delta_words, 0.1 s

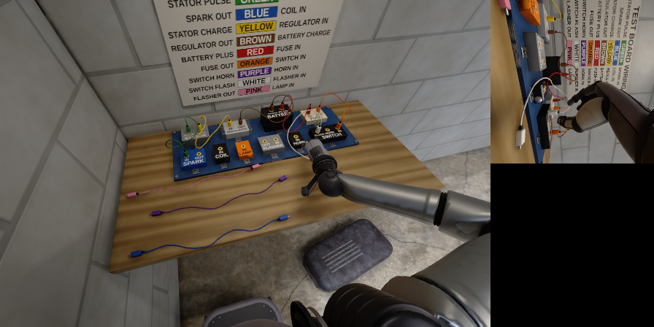R 231 510 464, 39 65 65, -48 -46 75, 14, tips 12 20 105, 13 58 105, 6 36 62, -8 34 55. Base. Head -14 52. Camera 616, 0 78 62, 100 0 0

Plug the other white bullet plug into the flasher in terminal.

R right 23 down 10 away 13 tipnear 8 cw 16 tipright 2 close 1t500500500i500500500m500500500r500500499 B500500500
